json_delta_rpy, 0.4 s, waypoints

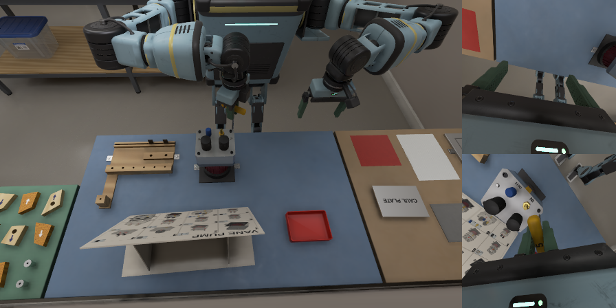R 395 -74 1093, 0 -1 -100, -86 51 -1, 15. L 403 202 1088, 0 0 -100, 0 -100 0, 110. Base. Camera 880 -115 1643, -52 5 -85, 6 100 2

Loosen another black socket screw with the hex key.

{"right": {"position": {"x": -3.5, "y": -6.2, "z": -10.9}, "rotation": {"roll": 0.0, "pitch": -0.2, "yaw": 1.0}, "grip": 0.00}, "left": {"position": {"x": -0.5, "y": -0.5, "z": 0.9}, "rotation": {"roll": 0.0, "pitch": -0.3, "yaw": 0.0}}, "base": {"forward": 0.0, "left": 0.1, "turn_left": 0.0}}
